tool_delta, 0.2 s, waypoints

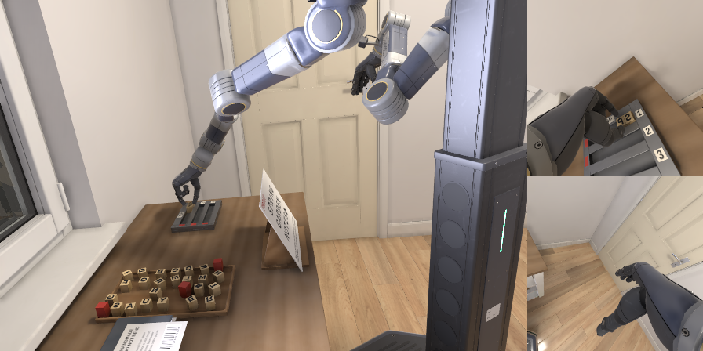R 327 216 1305, 0 100 0, -46 0 89, 96, tips 15 -12 123, 21 106 124, 4 106 125, -13 107 122, -28 104 102. L -309 503 1189, 0 100 0, 100 0 0, 12, tips 15 -28 124, 15 -64 125, 7 -45 63, -11 -43 56, -22 -42 51. Base. Camera 550, -4 34 94, 99 10 0

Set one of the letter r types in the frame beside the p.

R500500500500500500500 L463509474500500483501t500500500i500499500m500500504r500501503l500501503
